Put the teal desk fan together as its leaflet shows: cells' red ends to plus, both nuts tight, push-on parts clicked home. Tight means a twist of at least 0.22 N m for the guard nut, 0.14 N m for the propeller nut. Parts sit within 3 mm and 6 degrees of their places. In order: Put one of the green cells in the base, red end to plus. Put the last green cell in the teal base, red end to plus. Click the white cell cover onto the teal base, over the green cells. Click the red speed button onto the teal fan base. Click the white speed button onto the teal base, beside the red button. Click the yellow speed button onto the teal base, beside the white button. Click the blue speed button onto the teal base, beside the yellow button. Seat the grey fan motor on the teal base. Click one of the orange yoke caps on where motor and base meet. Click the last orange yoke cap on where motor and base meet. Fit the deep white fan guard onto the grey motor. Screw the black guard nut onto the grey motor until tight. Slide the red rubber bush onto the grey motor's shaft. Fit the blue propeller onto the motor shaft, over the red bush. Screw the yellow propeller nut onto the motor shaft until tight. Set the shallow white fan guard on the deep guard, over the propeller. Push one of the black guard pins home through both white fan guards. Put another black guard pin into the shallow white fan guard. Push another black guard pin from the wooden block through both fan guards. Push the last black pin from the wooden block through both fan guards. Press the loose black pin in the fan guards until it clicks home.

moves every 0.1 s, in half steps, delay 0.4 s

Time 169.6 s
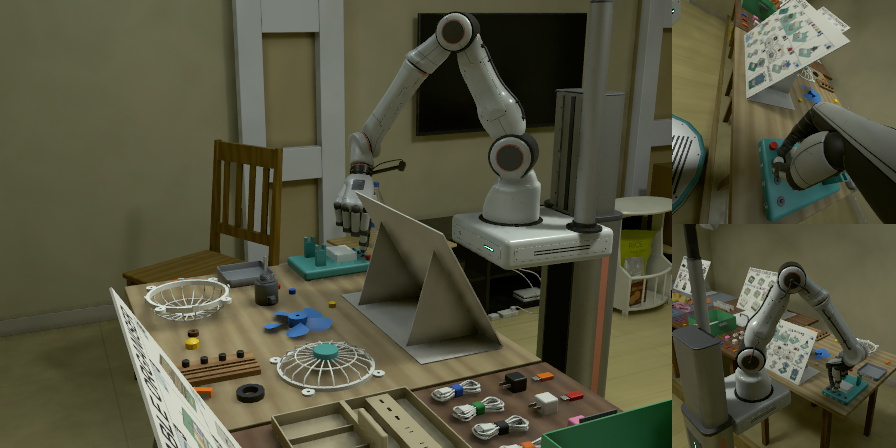C515 R519641724500600499480499402003t521549677i522583678m510564591r486560581l469559573e582498732

Rm500499501r500500501
hold
R500500498
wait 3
R502504496
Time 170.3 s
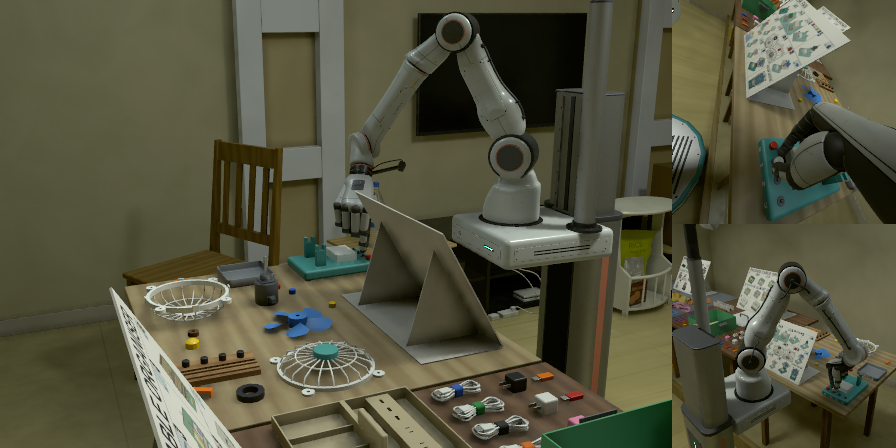C515 R519641724500600499480499402002t521549677i523583678m509562594r486560584l469558576e582498732

R502508494
R502506496498500498500
hold
hold
hold
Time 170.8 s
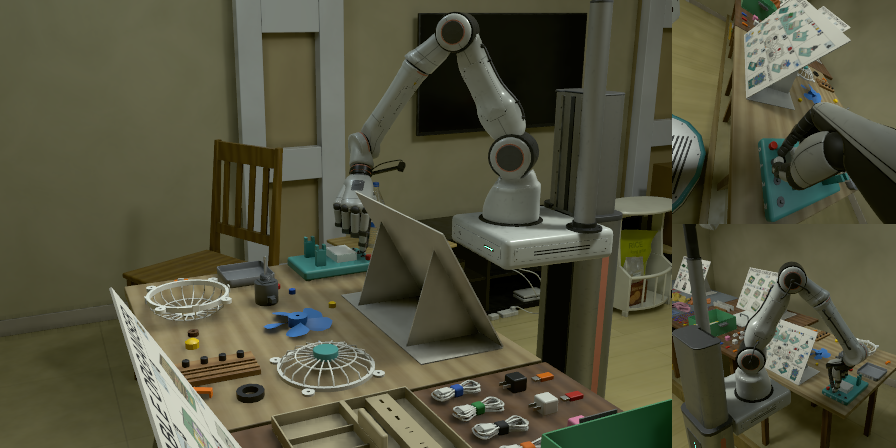C515 R519642723500600499480499402002t521549677i523583678m509562594r486560584l469558576e582498732

hold
R500502500500500502500
R502504500
R502504500
R502504500
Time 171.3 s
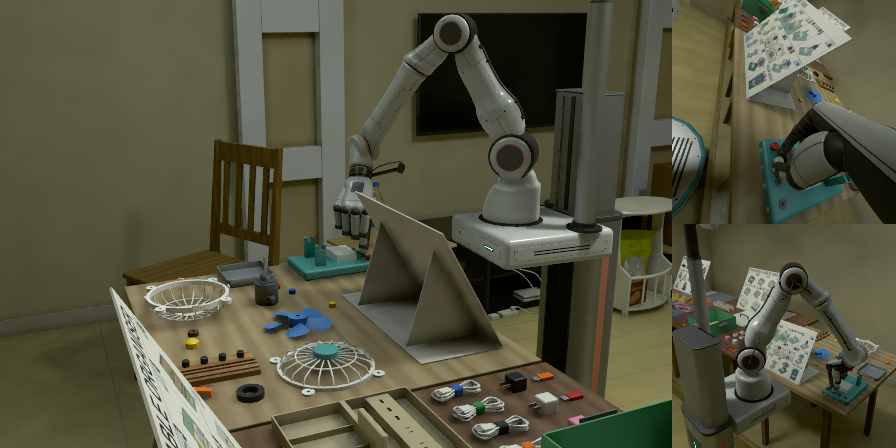C515 R519643723501600498480498402002t521549677i523583678m509562594r486560584l469558576e581499732

R502506500t502505499i500495499
R502506500t502506498r500500499
Ri501494498m500501499l501500499
hold
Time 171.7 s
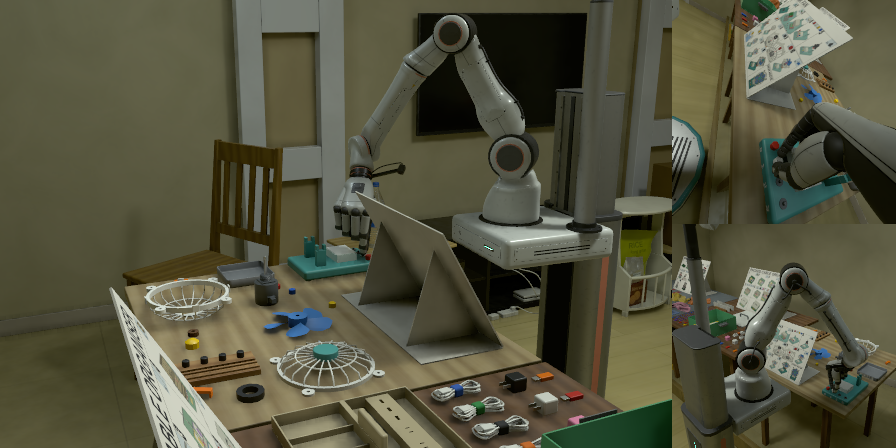C515 R519643723500600498480498402001t521550677i523581678m509562594r486560584l469558576e581499732

hold
Rm500500501
R502504500r500500501l500500501
hold
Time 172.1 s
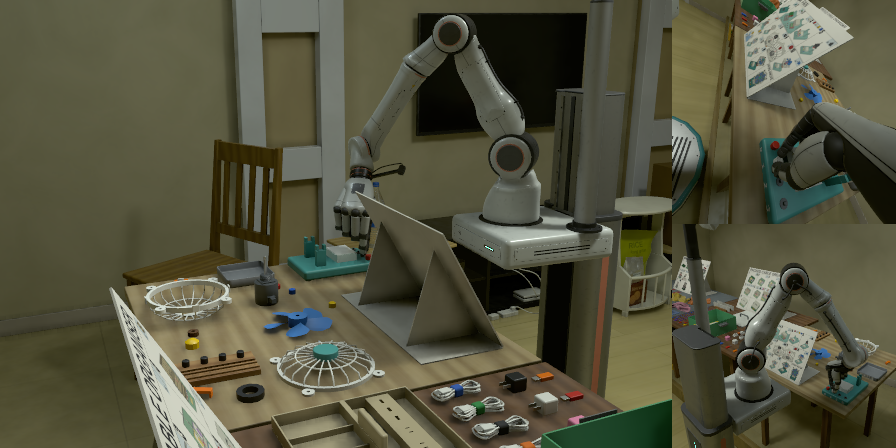C515 R519644723500600498480498402001t522550676i523581678m509563594r486560583l469558576e580499733

Rm500499501
R502506500m500499502r500499502l501499501
R502510500m500499502l501499502
R502512500m500500502r500499502
R502516502m500500502
R502518502i500495499
R502518502
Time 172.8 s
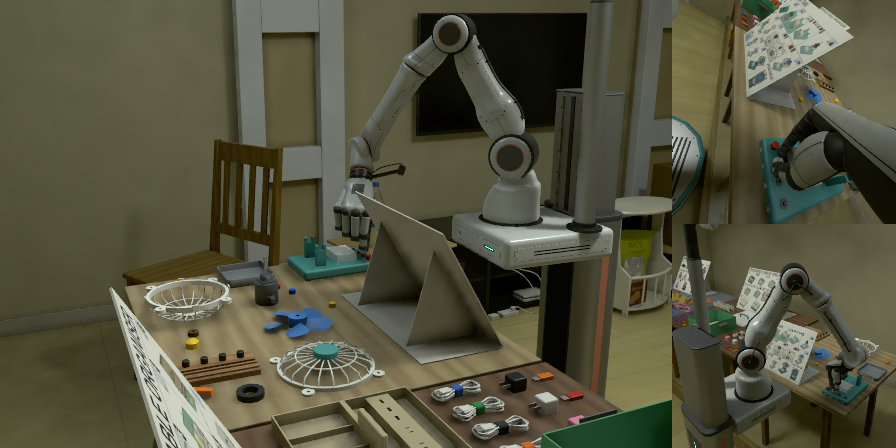C515 R519644723500600498479498402001t522549676i523581678m509562595r486559585l469558577e580499733

R502514500t500509498i501491497m500500499
hold
R502514500t500511498i502489497m500501498r499501498l500500499
hold
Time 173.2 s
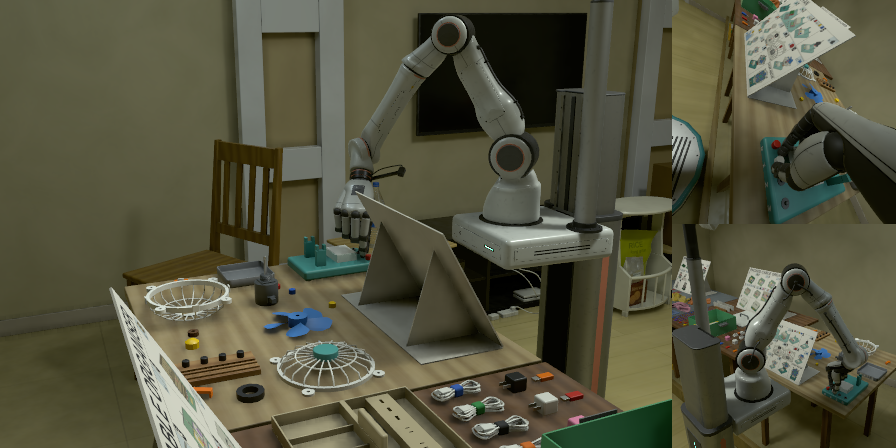C515 R519645723500600498479498402002t522549676i523583678m509562598r486558587l470557578e579500733

Rt500512497i502487497m500500497r500501497l500501498
Rt501513496i502486496m500500497l501501498
hold
R502510500t501515495i502485494m500500498r500501498l501501498
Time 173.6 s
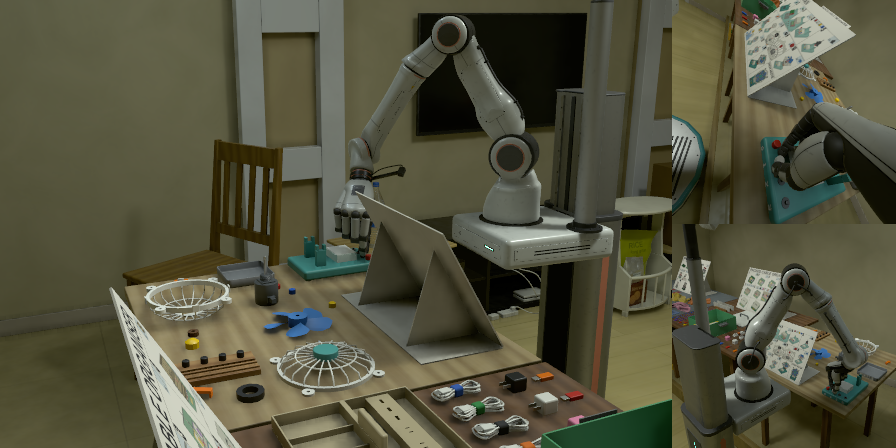C515 R519645723500600498479498402002t522550676i523583678m509563596r486559586l469557578e579500733

R502504500t501517495i503484494m500500498r499501498l500501498
R502498500i503483494m500501497r499501497
R502492500t501518494i503482494l500501498
hold
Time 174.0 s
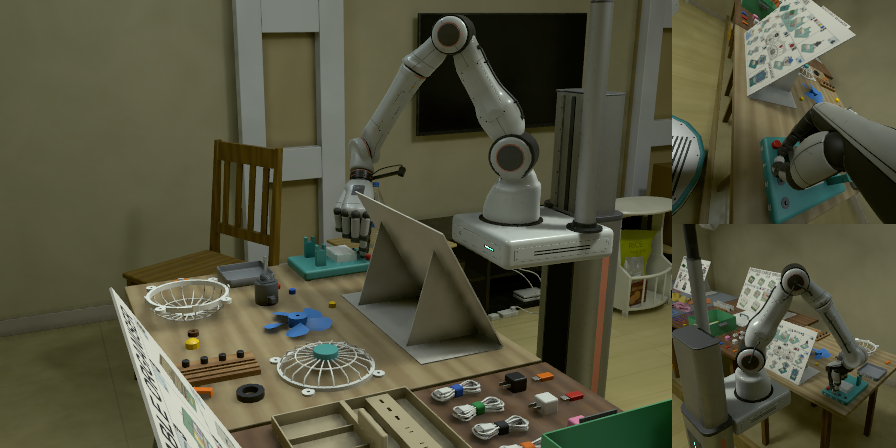C515 R519645723500600498479498402002t522550677i523582678m509563594r486559583l470558576e579500733

Rt501516495i502484494m500500498r500501499
Rt501510497i501489496r500501499
Rt500505499i500494498m500500499
Rm500499502r500499501l501499501
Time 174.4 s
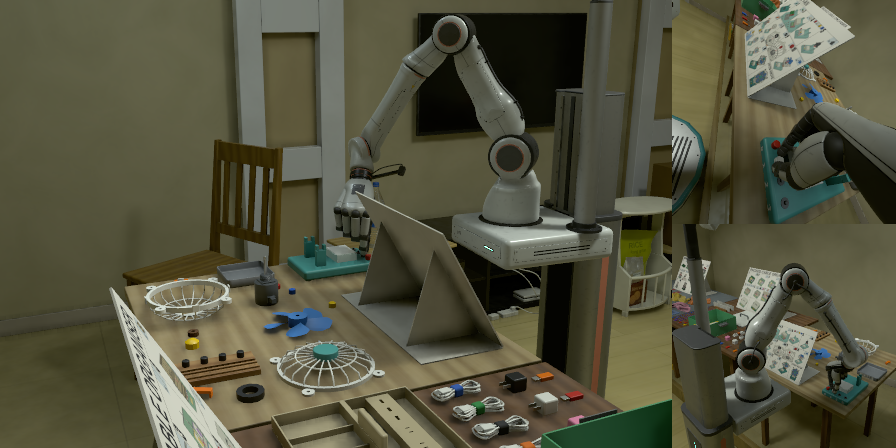C515 R519644723500600498480498402001t522550676i523582678m509564591r485560580l469559573e580500733

Ri501495499m500499504r500499503l501498503
Rt501504499i501496499m500500503l501499502
Rt500501500i500498500m500501499r500501499l500501500
Rt500499500i500500499m500500497l500501498
Rt500499500i500501500m500500497l500501498
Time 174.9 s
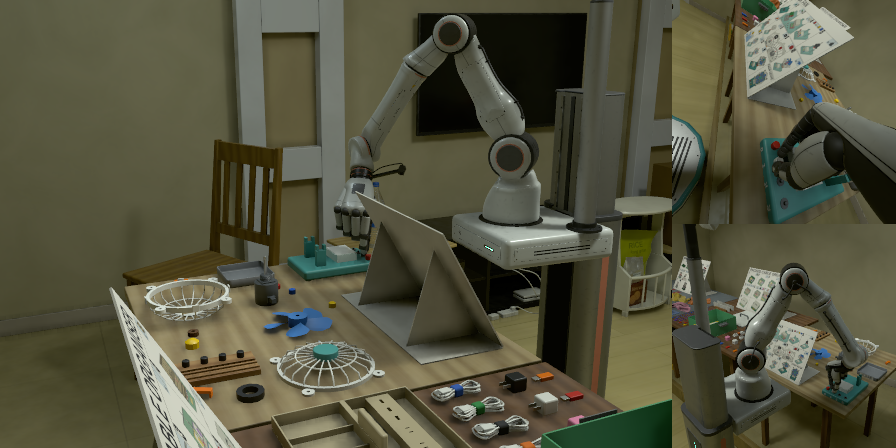C515 R519644723500600498480498402001t521550676i523581678m509564590r486561580l469559573e580499733

Rt500498500i500502500r500500499
Rt500497500i499502500
Rt500494500i499506500m500500502r500499501l500499502
Rt500492500i498510500m500496505r500499502
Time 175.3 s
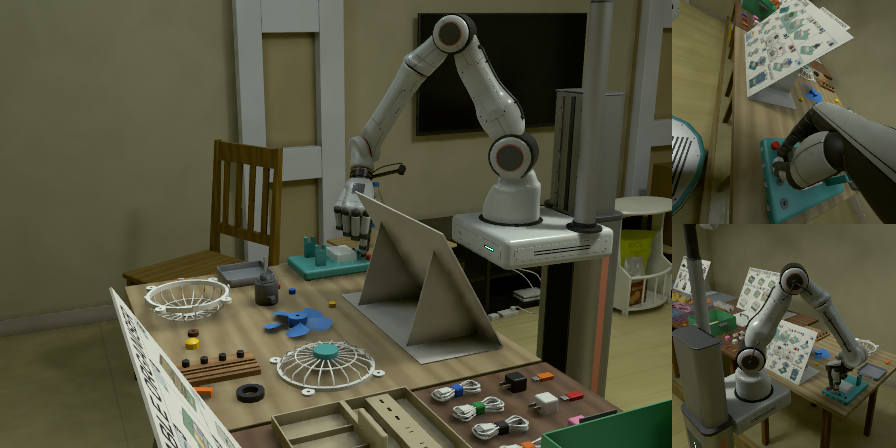C515 R519644723500600498480498402002t522549677i523582678m510563590r486561581l469559573e580499733

Ri499509500m499498510r500498509l501498504
Ri499504500m499499506r500500506l502497508
Rm500500504r500499504l501498507
Ri500499500m500500503r500500503l500500504
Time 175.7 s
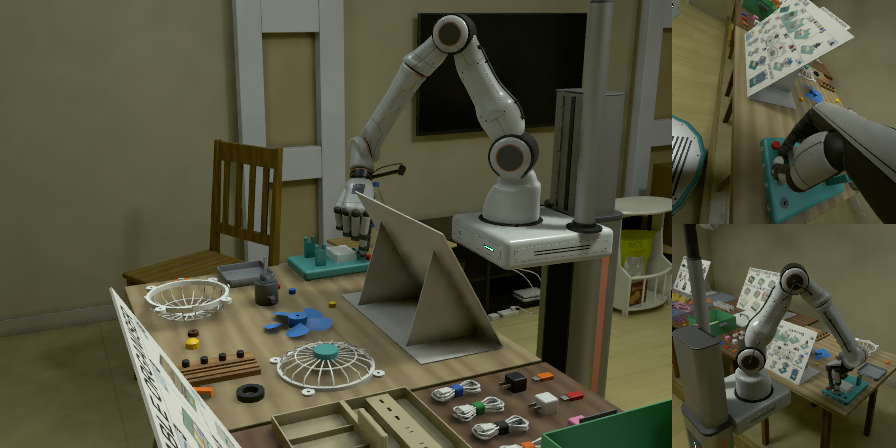C515 R519644723500600498480498402009t521545677i522587678m510563590r486560581l468559574e580499733

Rl500500503
Rm500500503r500500503
Rm500500503r500500503
Rm500500503l501500501
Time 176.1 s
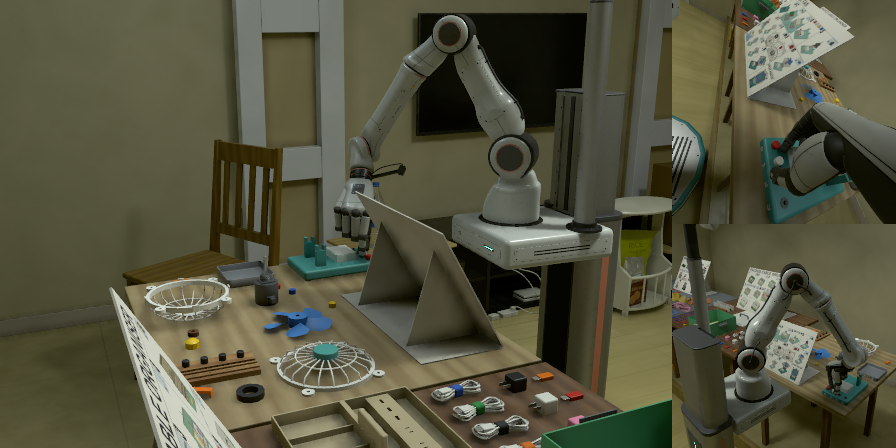C515 R519644723500600498480498402016t521540677i521594678m509561598r486559588l469556582e580499733

Rm499501503r500499502
Ri500499500
Rm500501502
R502496500t500497500i500502500m500501502
R502488500t500496500i500503500
R500478498t500497500
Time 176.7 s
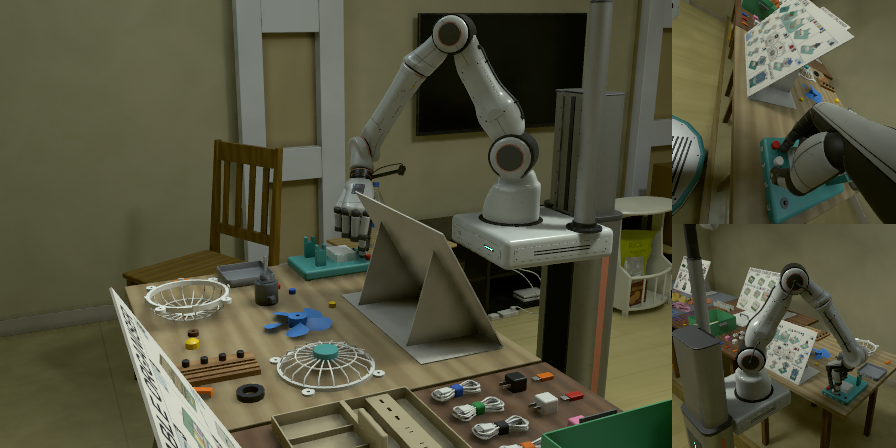C515 R519644723500600498480498402016t521540677i521594678m509561603r486558593l470556584e580499733

R495466486502498500500
R490460469502494500500
R480466442500490500500
R470476420498484500500
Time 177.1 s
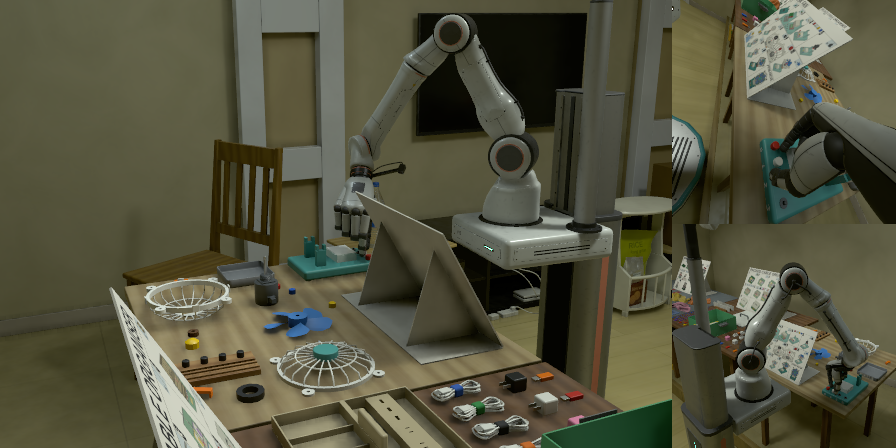C515 R519643723500600498480498402020t521537677i522596678m509562605r486557593l470556584e581499732

R465484403500482500500
R464490397500480500500
R462494393498480502500
R462498395498480502500
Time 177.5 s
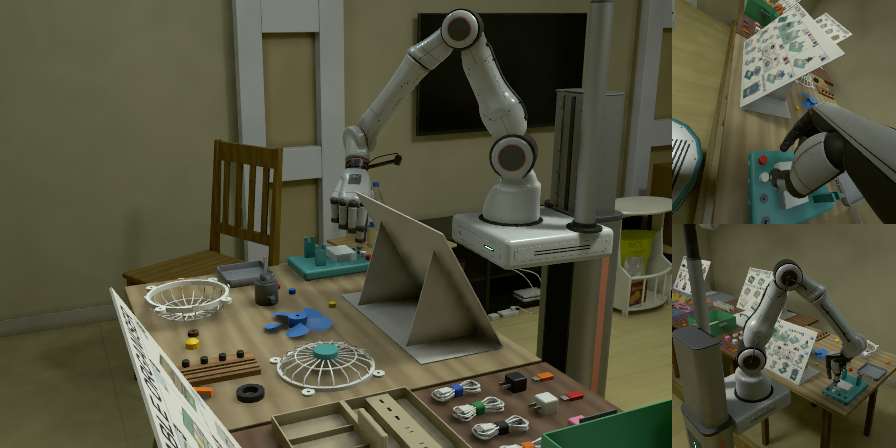C515 R516635714500600499485499401021t521536677i522596678m509562605r486557593l470556584e584497728

R462498395498480502500
R462500395496480502500
R462500395496482502500
R462502397498482504500
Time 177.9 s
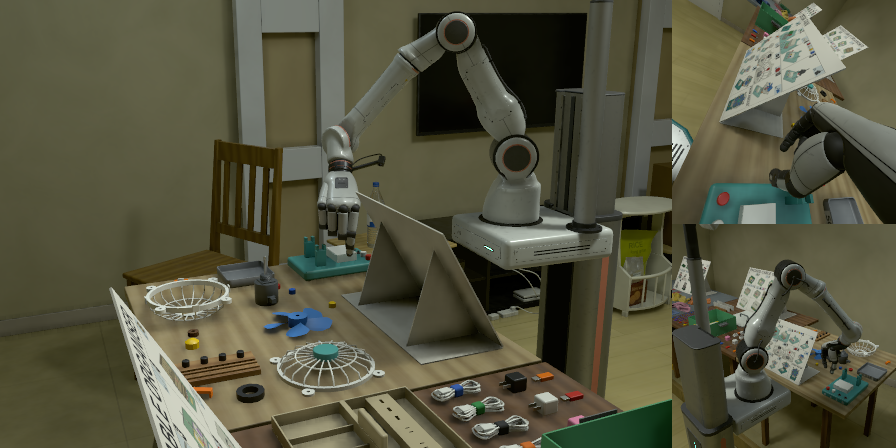C515 R508633691501600500500500400021t521536677i522596678m509562605r486557593l470556584e579498720

R462504397498480504500
R463510399496480502500
R468522413496484502500
R477530432498488502500
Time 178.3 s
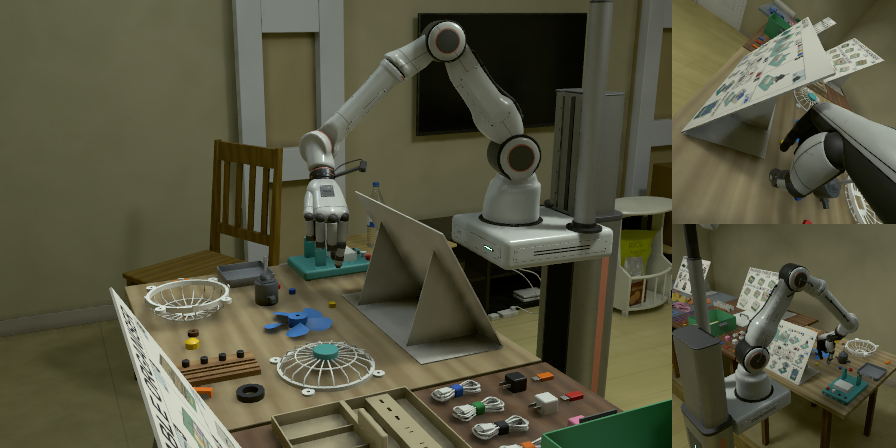C515 R499634668501600500515500401021t521536677i522596678m509562605r486557593l470556584e570504711

R487530463498494502500
R493524485
R498514500496500504500
hold
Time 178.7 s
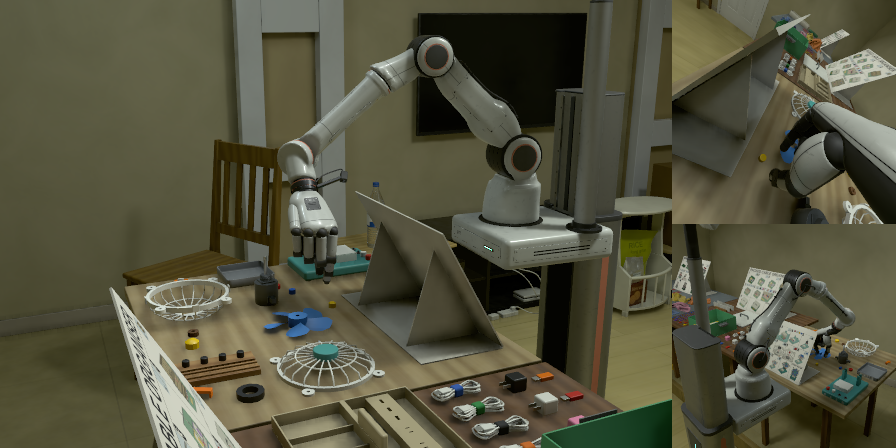C515 R492638648501600500529500404021t521536677i522596678m509562605r486557593l470556584e560513701

hold
hold
hold
hold
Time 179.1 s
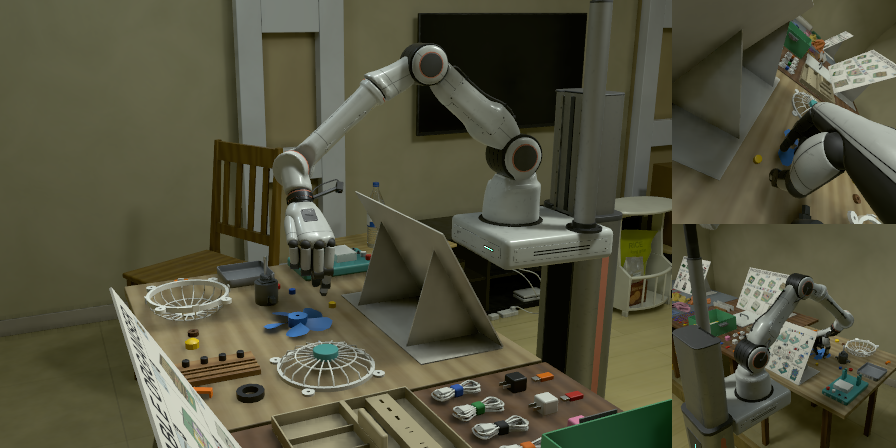C515 R490642644500600499531499405021t521536677i522596678m509562605r486557593l470556584e556517698

hold
R502498504
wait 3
R510506503
R519516507
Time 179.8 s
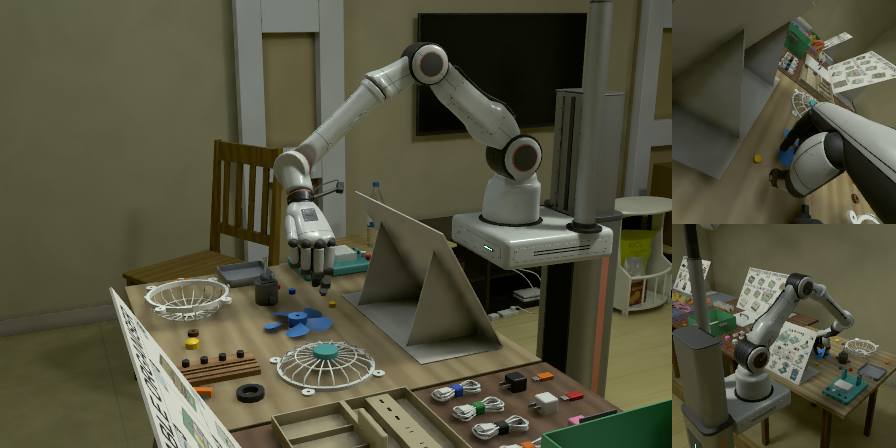C515 R490642644500600499531499405021t521536677i522596678m509562605r486557593l470556584e557517698

R531528510500500498500
R537538513
R529538510
R514532505
R504522502
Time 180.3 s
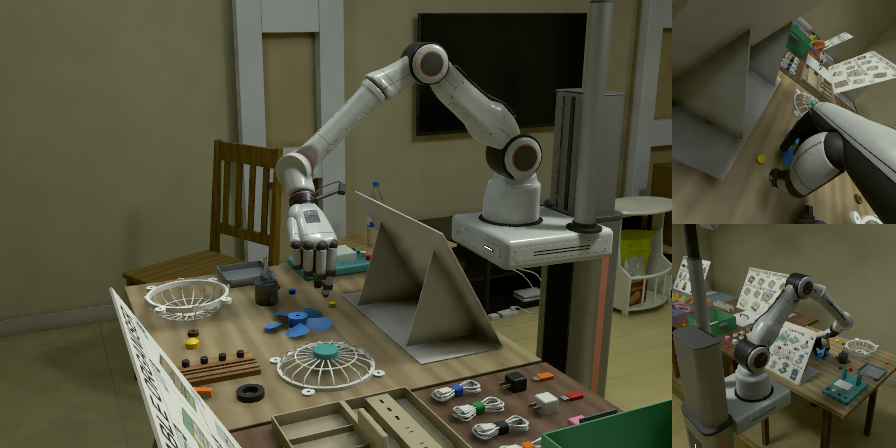C515 R493645645500600499531499405021t521536677i522596678m509562605r486557593l470556584e557516699

R502512502
hold
hold
hold
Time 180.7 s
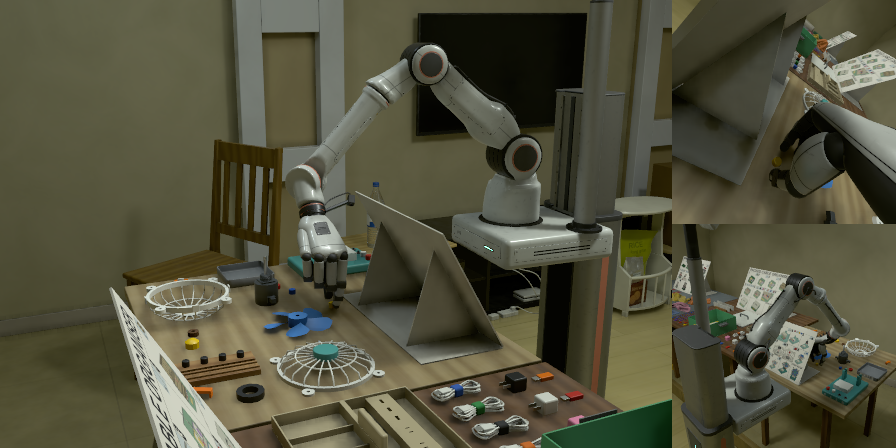C515 R498652647501600499531499405021t521536677i522596678m509562605r486557593l470556584e556517698

R502502502
R502500500t499503500i499497500
Rt500505500i500495500
Ri500494500
R502500502t500505500i500493500
Rt500504500i501493499
Rt500504500i501492499
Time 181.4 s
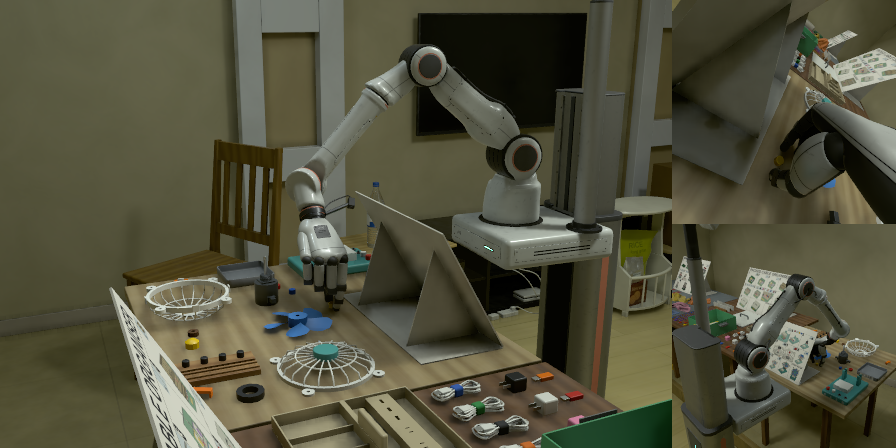C515 R498653647501600499531499405020t521537677i521595678m509562605r486557593l470556584e555518698

Rt500504500i501493500
Rt500504500i500496500
Rt500505500i500495500
Rt500505500i501494500
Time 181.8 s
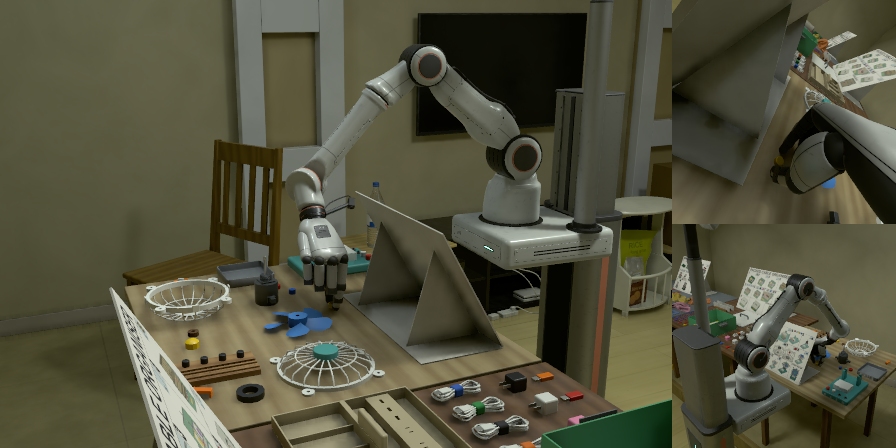C515 R498653647501600499531499405011t522543677i522588678m509562605r486557593l470556584e556518698

Rt500502500i500497500
Rt500504498i500496498m500500499
Rt500508497i501493497m500500496r500500497l500500497
Rt501511497i502491497m500499495r500500496l501500496
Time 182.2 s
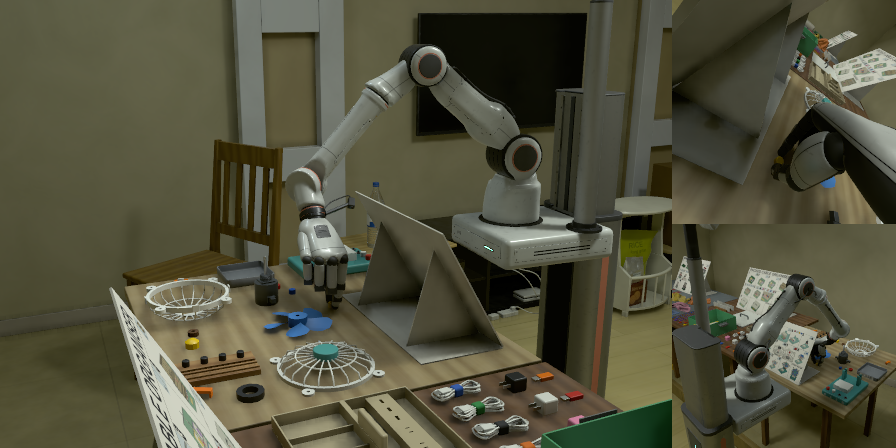C515 R498653647501600499531499405004t522547677i522583679m509562605r486557593l470556584e556518698

Rm500500495r500500496
Ri501491497m500500495r500500496l501501496
Rm500500496r500500496
Rm500500496r499501496l501501497
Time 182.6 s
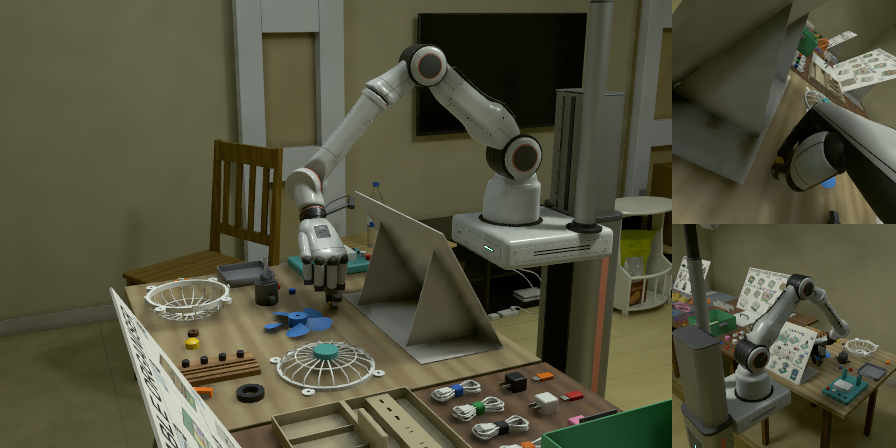C515 R498653647501600499531499405003t522547676i523581678m509562603r486557592l470556583e556518698

Rm500500496r499501496l500501497
hold
R502490502m500500496r500501496l500501497
R502480506
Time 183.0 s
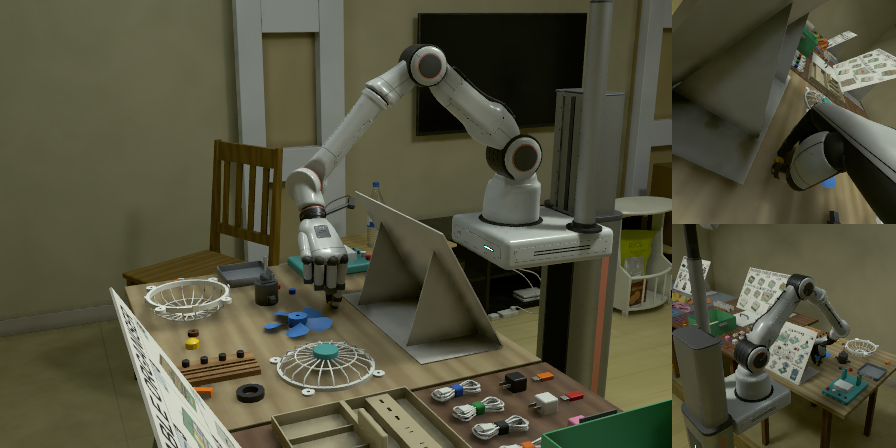C515 R498653647501600499531499405002t521548677i523581678m509562597r486557586l470557578e556518698

R504470522500506500500t501509498i501493498m500501496r500501497l500501497
R511462543500512500500t501505499i501496499r499502498
R517450567500518500500i500497499m500501500r499502500l500500501
R520440584500524498500i501495498m500500502r500501502
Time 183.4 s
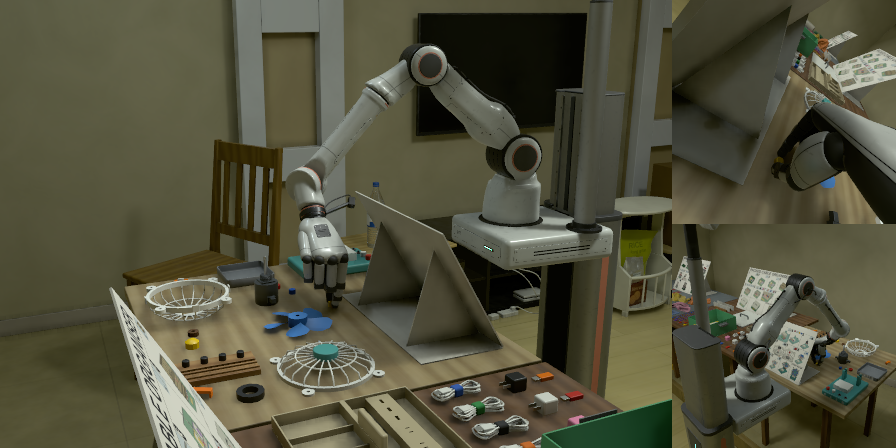C515 R498652647501600499531499405002t522548677i523581678m509562593r486558582l469558575e556518698

R519440598500526498500t500507498i501494498
R516448605500528498500t500508498i501493498m500500499r500501500l501500500
R514462613502528498500i501492498r500501498l501500499
R511478615502528498500t501509497i501491497l501501498
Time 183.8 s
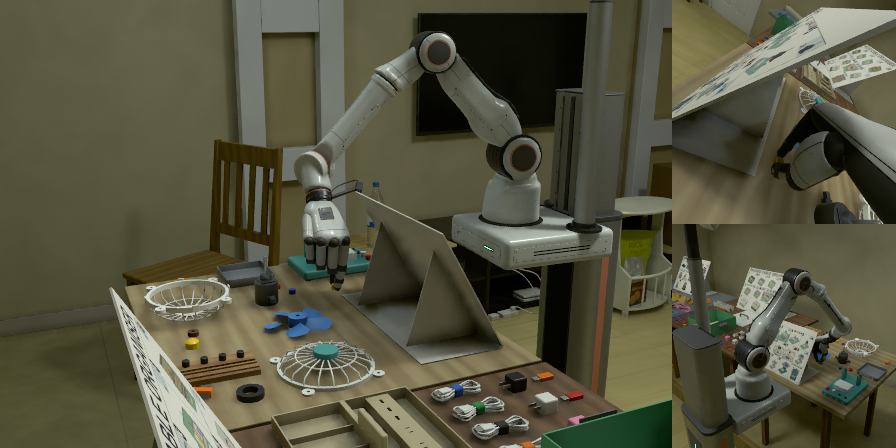C515 R500643658500600499520499402003t522548677i523582678m509563591r485560581l469559573e562510704

R513490617502526496500t501510497m500501499
R515498619502522496500t501511497i501490497r499501499
R523500618502516498500m500500499
R531502617502512498500m500500499
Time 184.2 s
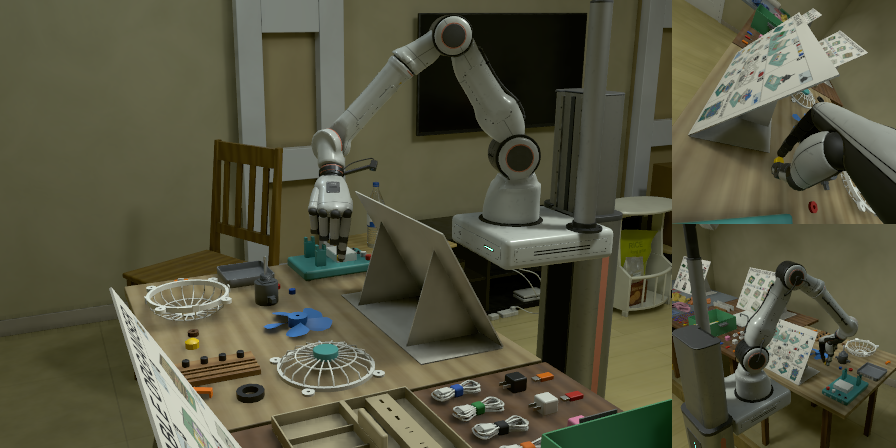C515 R503633681500600498499498400003t521548677i523581678m509563590r486561581l469559574e575500715

R538504615504508498500t499495502i499505502m499498516r500496514l501496512
R540510609504504498500t499499502i499502502
R535526589504502498500
R525538566t500504501i500497501
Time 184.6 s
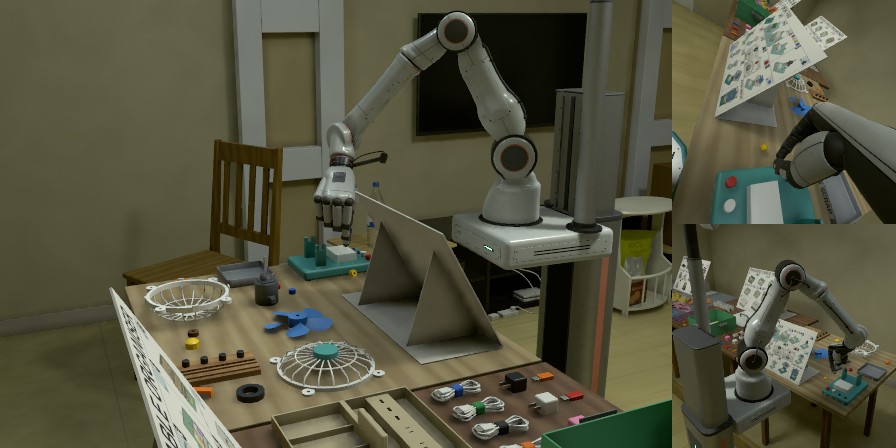C515 R507632706500600497483497401000t522556675i524574676m509564589r485561580l469560573e581498724

R512528533t500505500i501497500
R503512508502500498500t500502499
Rt500507498i501493498m500500498r500500498l500500499
Rt500505498i500494498m501499495r500500496l501500496
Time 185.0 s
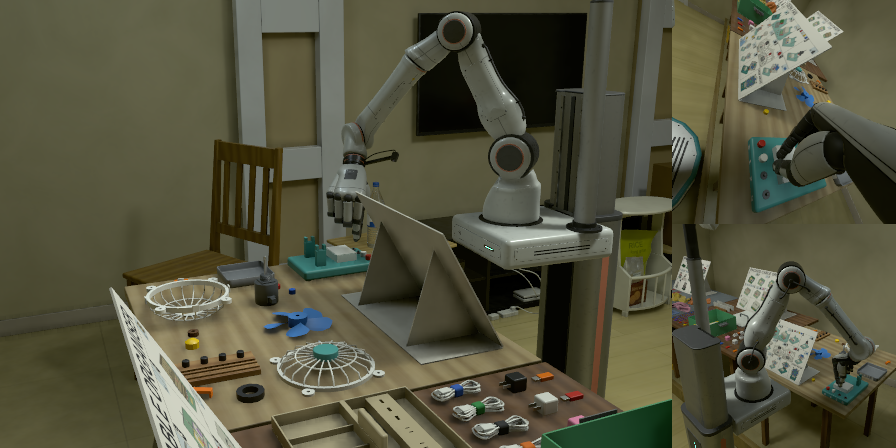C515 R515637729500600497480497402000t521555677i523577679m508562605r486557594l470556584e582499734

R502498500t500505499r500500496
R502494500500500500500t500502499i500498499m500500498
R502486500t500494500i499507500m500500502r500500501l500500501
R501478492500504500500t500485500i498518501m500500504r500500503l500500503
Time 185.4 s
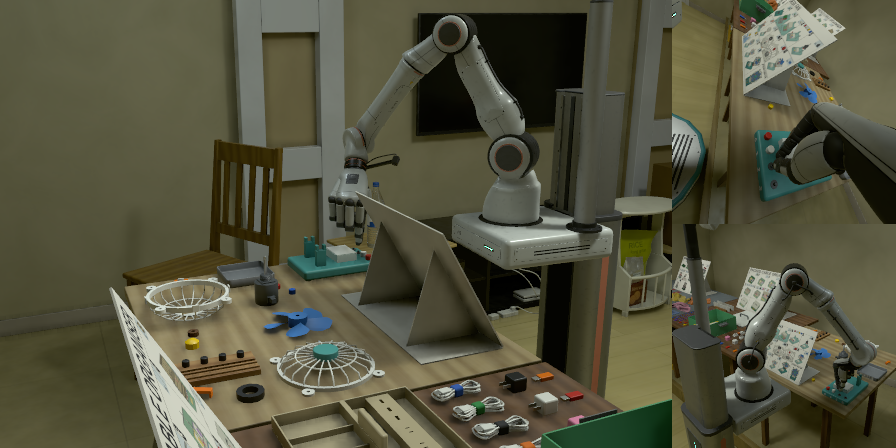C515 R516638730500600498479498402000t521557677i524574679m508562604r486557593l470556584e581499734

R502476478500510498500t500482500i498521500m500500503
R505482454498518496500t500487500i499513499m500500502r500500503l500500502
R509492428496530494500
R511500409497540492500r500500501
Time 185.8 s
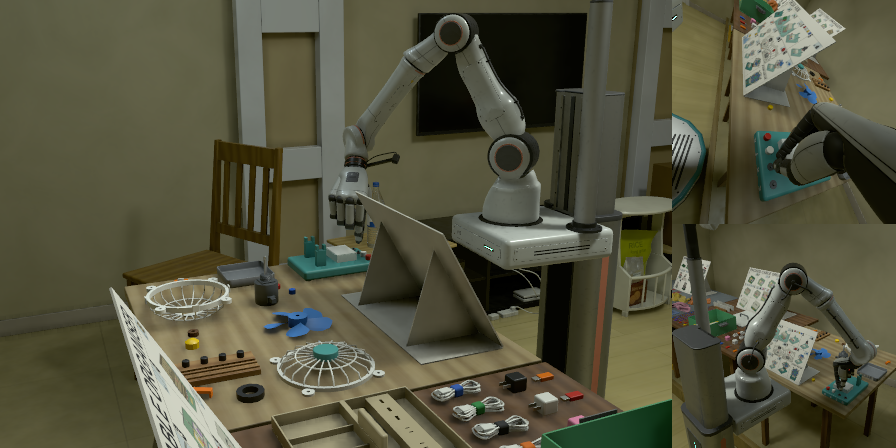C515 R516637730501600498479498402000t521554676i523577678m509561602r486557590l470556582e582499734

R512504399497544492500
R512506395494544494500
R514510393492546495500
R513518405492542495500
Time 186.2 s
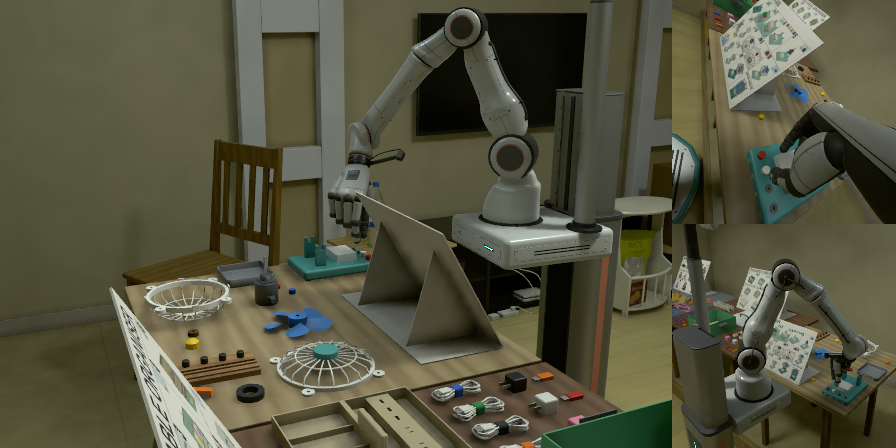C515 R517634716506600496458499409018t521538676i522594677m509561605r486557594l469556584e589495727

R512528425494534498500
R508532452496522500500
R506528478496512502500
R502518494
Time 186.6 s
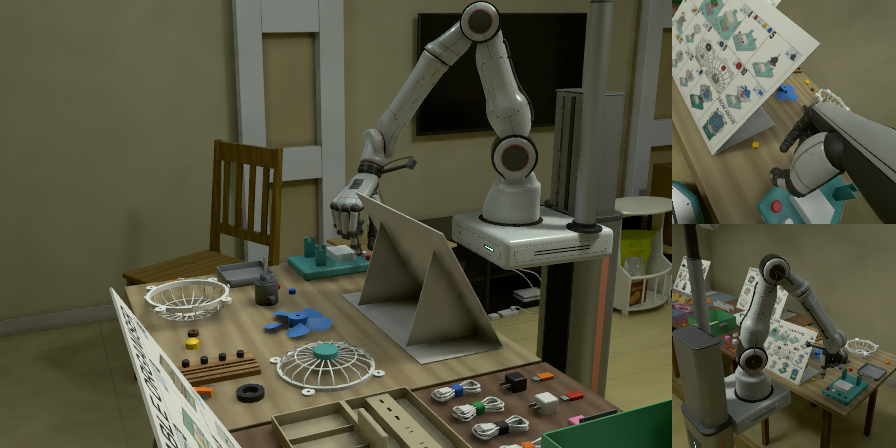C515 R520637693510599490431500428018t521538676i522594677m509561605r486557594l469556584e595492719

R502508500
hold
hold
hold
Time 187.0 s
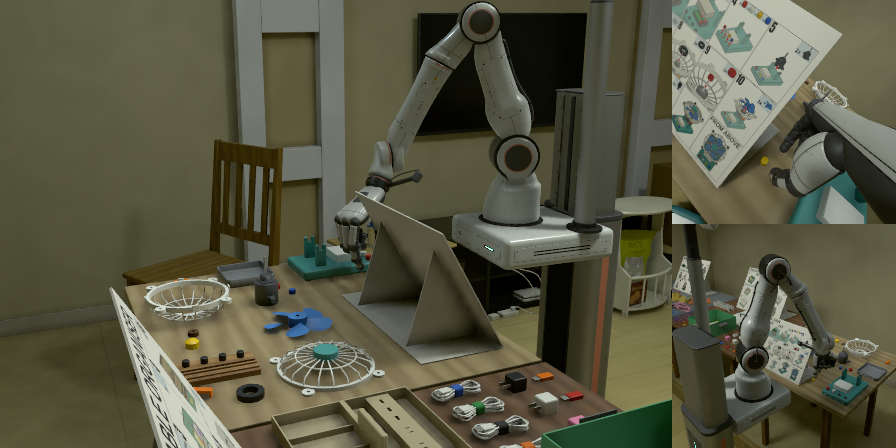C515 R521642687510599488423500436018t521538676i522594677m509561605r486557594l469556584e593493717

hold
hold
hold
R500498498
hold
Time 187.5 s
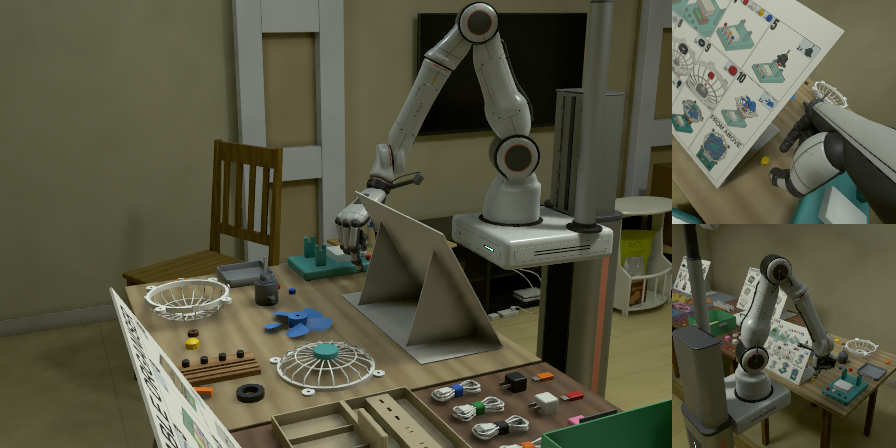C515 R521643686509599487423499436018t521538676i522594677m509561605r486557594l469556584e592493717

hold
R500500500
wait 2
R504506496
R507514488
R512528479
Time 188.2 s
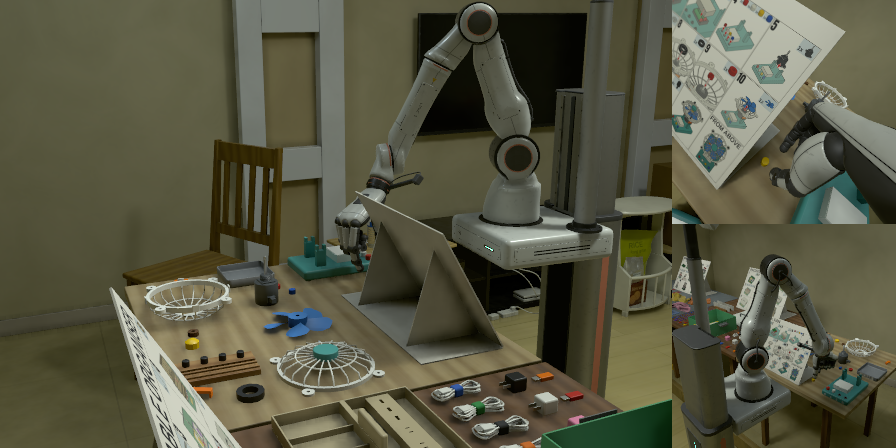C515 R520643686509599487423499436018t521538676i522594677m509561605r486557594l469556584e592493717

R514536475
R511536483
R504528494500500500500
R502518500
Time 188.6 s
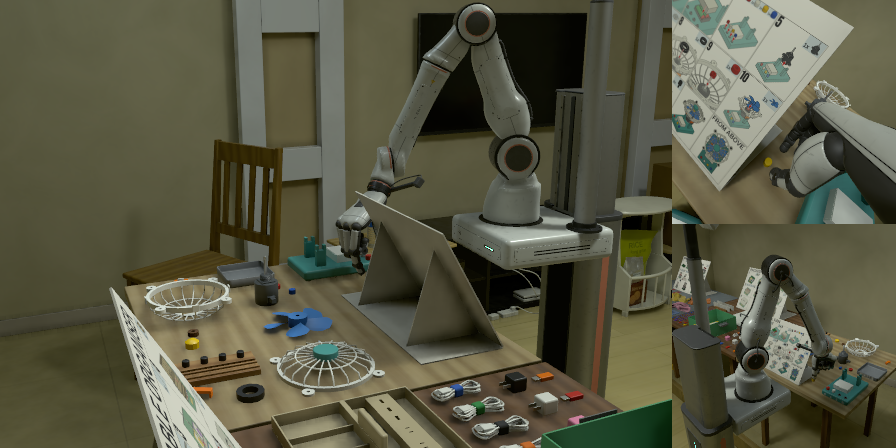C515 R522646683509599487423499436018t521538676i522594677m509561605r486557594l469556584e589494716

R502510500
R502506500
hold
hold
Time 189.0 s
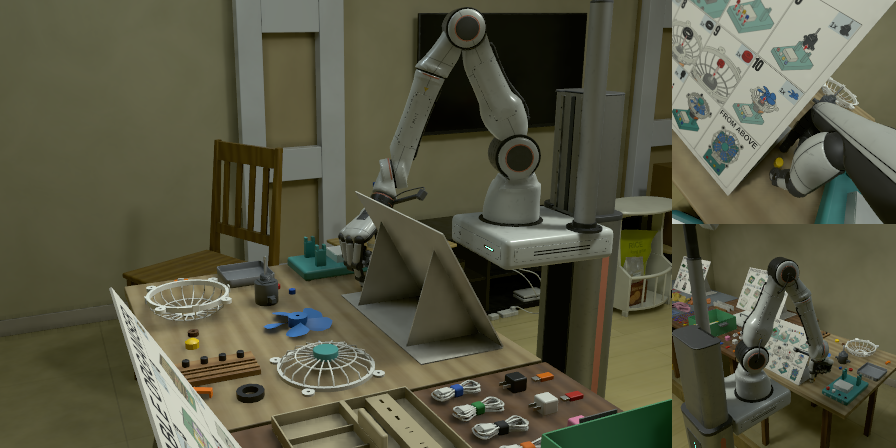C515 R523653681510599487423499436018t521538676i522594677m509561605r486557594l469556584e583496715

R502504500
R502502500t500502501i500500501
Rt500504500i500497500
Rt500505500i500496500
Rt500506500i500495500
Ri500496500
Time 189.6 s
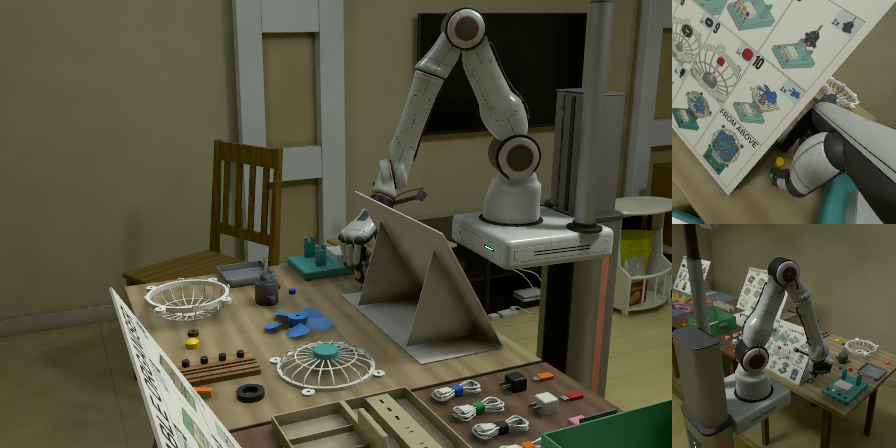C515 R523653681510599488423500436018t521539676i522594678m509561605r486557594l469556584e583496715

Rt500506499i500496500
Rt500508499i500495500
hold
Ri500495500
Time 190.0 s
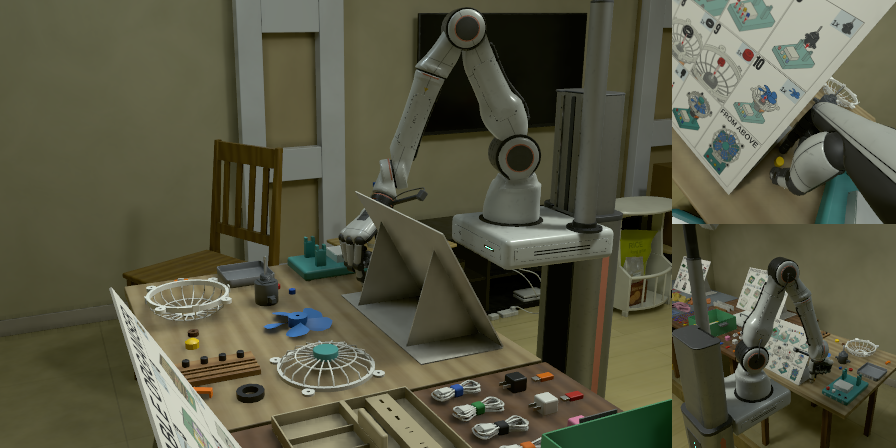C515 R523653681510599488423500436014t521540677i522589678m509561605r486557594l469556584e583496715

Rt500506500i501495500
Ri501495500
Rt500507499i501495500
Rt500505498i500497499
